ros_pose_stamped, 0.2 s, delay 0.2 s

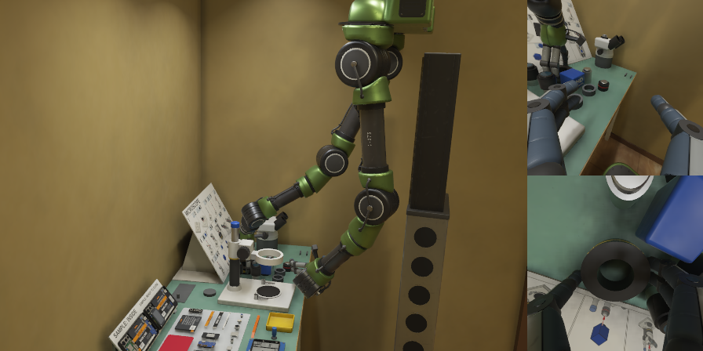R 522 -105 801, 0 0 -100, -65 76 0, 87, tips 0 -54 146, 12 51 147, -12 50 147. L 258 -31 887, 51 -85 -17, -84 -53 12, 102, tips 0 60 145, 12 -59 147, -12 -59 146. Base. Camera -105 1579 1591, 31 -92 -23, -95 -32 3
right_pose: {position: {x: 0.5225, y: -0.1047, z: 0.8012}, orientation: {x: -0.344, y: 0.939, z: 0.000, w: 0.002}}
right_gripper: {position: 0.0870}
right_thumb: {thumb_x: 0.0000, thumb_y: -0.0538, thumb_z: 0.1456}
right_index: {index_x: 0.0115, index_y: 0.0505, index_z: 0.1468}
right_middle: {middle_x: -0.0115, middle_y: 0.0501, middle_z: 0.1468}
left_pose: {position: {x: 0.2582, y: -0.0306, z: 0.8872}, orientation: {x: 0.687, y: -0.338, z: 0.540, w: 0.350}}
left_gripper: {position: 0.1019}
left_thumb: {thumb_x: 0.0000, thumb_y: 0.0603, thumb_z: 0.1450}
left_index: {index_x: 0.0115, index_y: -0.0586, index_z: 0.1468}
left_middle: {middle_x: -0.0115, middle_y: -0.0587, middle_z: 0.1465}
base: {forward: 0.0000, left: 0.0000, turn_left: 0.000}

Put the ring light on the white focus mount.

right_pose: {position: {x: 0.5224, y: -0.1046, z: 0.8012}, orientation: {x: -0.344, y: 0.939, z: 0.000, w: 0.002}}
right_gripper: {position: 0.0614}
right_thumb: {thumb_x: 0.0000, thumb_y: -0.0375, thumb_z: 0.1454}
right_index: {index_x: 0.0115, index_y: 0.0369, index_z: 0.1467}
right_middle: {middle_x: -0.0115, middle_y: 0.0363, middle_z: 0.1464}
left_pose: {position: {x: 0.2581, y: -0.0305, z: 0.8872}, orientation: {x: 0.687, y: -0.338, z: 0.540, w: 0.350}}
left_gripper: {position: 0.1020}
left_thumb: {thumb_x: 0.0000, thumb_y: 0.0603, thumb_z: 0.1449}
left_index: {index_x: 0.0115, index_y: -0.0587, index_z: 0.1467}
left_middle: {middle_x: -0.0115, middle_y: -0.0588, middle_z: 0.1464}
